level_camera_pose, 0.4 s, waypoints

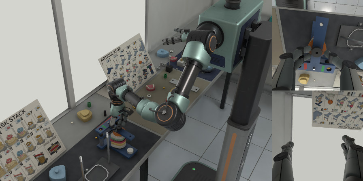R 211 884 1768, -81 25 53, -52 12 -85, 126, tips 0 -75 146, 12 74 147, -12 74 147. L -85 1066 1157, 0 100 0, -55 0 -84, 34, tips 0 27 145, 12 -25 146, -12 -25 146. Base. Camera 2019, 0 59 81, 100 0 0
R553721692419525553448512415126t500500500i500500500m500500500 L479766539500600500445500416034t500500500i500500500m500500500 B500500500

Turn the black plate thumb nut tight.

L479767539500600500530500405034i500501500
